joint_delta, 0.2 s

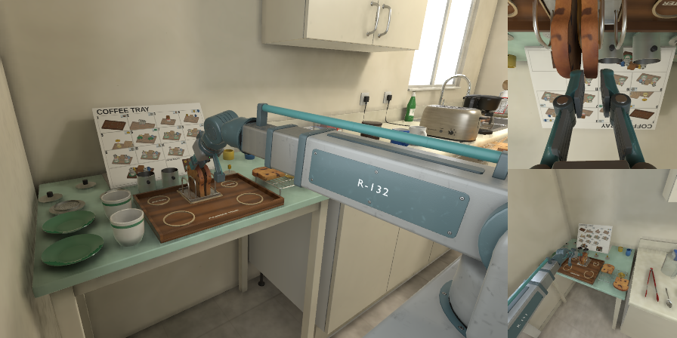R joints -9 93 61 61 -12 -43 -167, 801 85 125, 78 -2 -63, 0 100 -4, 17. Torso joints 616. Base. Camera 20 427 398, 77 -55 -33, -58 -82 1

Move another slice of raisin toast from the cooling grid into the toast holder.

R521519491491533486490500 B500500500
